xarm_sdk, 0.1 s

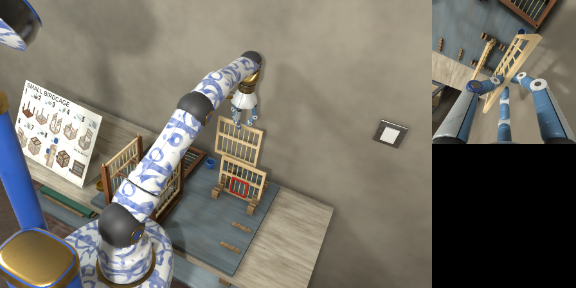R 662 -64 313, 0 0 -100, 100 -1 0, 14, tips 0 -8 147, 15 10 148, -16 10 147. Base. Camera -366 -392 1107, 71 29 -64, 44 -89 9
arm.set_servo_cartesian([661.6, -64.1, 313.0, -180.0, 0.1, 89.2])
arm.set_gripper_position(84)
arm.move_thumb(0.0, -8.2, 147.2)
arm.move_index(14.9, 10.5, 148.0)
arm.move_middle(-15.5, 10.4, 147.4)
base.move(0.0, 0.0, 0.0)

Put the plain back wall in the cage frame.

arm.set_servo_cartesian([642.3, -25.6, 346.8, -179.7, -0.1, 89.2])
arm.set_gripper_position(0)
arm.move_thumb(0.0, 4.7, 140.4)
arm.move_index(11.2, -0.6, 144.1)
arm.move_middle(-11.6, -0.5, 143.5)
